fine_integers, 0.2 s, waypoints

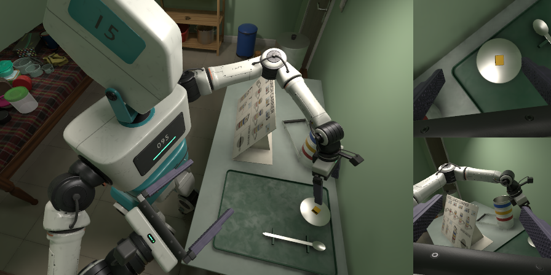R 345 -63 1275, 20 98 -7, 91 -21 -35, 128. L 629 294 970, 37 -6 -93, -15 -99 0, 128. Base. Camera 470 -227 1732, -36 49 -79, 83 56 -3
34534,-6333,127459,-15365,-8480,-10598,12800,62861,29374,96984,30436,-2286,5874,12782,0,0,0

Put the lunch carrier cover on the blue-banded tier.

34531,-6341,127457,-15354,-8481,-10596,12800,63846,26814,93400,30260,-3009,5990,12782,0,0,-2
